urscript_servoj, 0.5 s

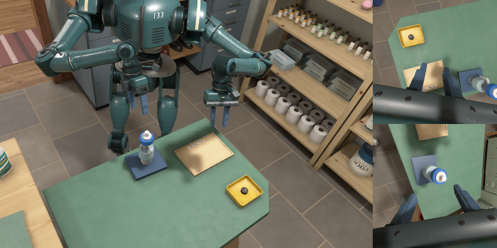R joints 77 17 -69 108 -116 96 136, 443 27 275, 33 21 -92, 72 57 39, 76. L joints 62 57 -45 111 -116 101 50, 496 313 284, 37 7 -93, 17 -99 -1, 34. Torso joints 449. Base. Camera 1240 127 1038, -69 7 -72, -2 99 11
servoj([1.3473, 0.2888, -1.2003, 1.8926, -2.0218, 1.6793, 2.3773]) # right
rq_move(78) # right
servoj([1.0900, 1.0023, -0.7862, 1.9340, -2.0177, 1.7686, 0.8716]) # left
rq_move(177) # left
set_torso([0.449])
set_base([0.000, 0.000, 0.0000])

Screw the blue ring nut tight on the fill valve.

servoj([1.3450, 0.2890, -1.2024, 1.8925, -2.0241, 1.6774, 2.3767]) # right
set_base([0.000, 0.000, 0.0001])
